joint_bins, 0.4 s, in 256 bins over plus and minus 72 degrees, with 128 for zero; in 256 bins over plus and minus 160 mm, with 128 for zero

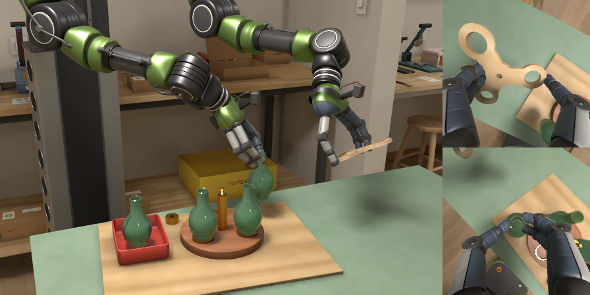R joints -33 23 59 49 -61 53, 584 197 149, 49 36 -79, 63 -78 4, 16, tips 0 -17 145, 12 17 146, -12 16 146. L joints 18 23 65 46 -71 65, 707 341 173, 49 11 -87, 21 -98 0, 94, tips 0 54 145, 12 -57 147, -12 -57 146. Torso joints 841. Base. Camera 1417 -418 561, -79 49 -35, 53 85 1

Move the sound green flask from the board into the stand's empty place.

139 116 149 124 114 134 3 128 128 128 128 128 128 128 128 128 128 128 127 128 128 128 160 128 128 128 128 128 128 128 128 128 128 128 128 128
